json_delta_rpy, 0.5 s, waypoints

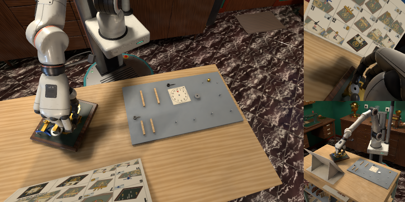R 515 -382 65, 0 0 -100, 81 -59 0, 7, tips 18 45 155, 30 84 156, 9 63 102, -14 59 90, -31 58 82. Base. Camera 870 -300 661, -38 30 -87, 55 83 5

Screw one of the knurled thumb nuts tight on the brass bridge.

{"arm": {"position": {"x": -0.2, "y": 0.2, "z": 0.6}, "rotation": {"roll": -0.2, "pitch": 0.3, "yaw": 0.8}, "grip": 0.10, "thumb": {"thumb_x": 7.7, "thumb_y": -4.8, "thumb_z": 0.0}, "index": {"index_x": -5.4, "index_y": 5.6, "index_z": -0.1}, "middle": {"middle_x": 0.0, "middle_y": 0.0, "middle_z": 0.1}, "ring": {"ring_x": -0.1, "ring_y": -0.5, "ring_z": -0.3}, "little": {"little_x": 0.6, "little_y": 0.0, "little_z": -0.4}}, "base": {"forward": -0.4, "left": -0.2, "turn_left": 0.0}}
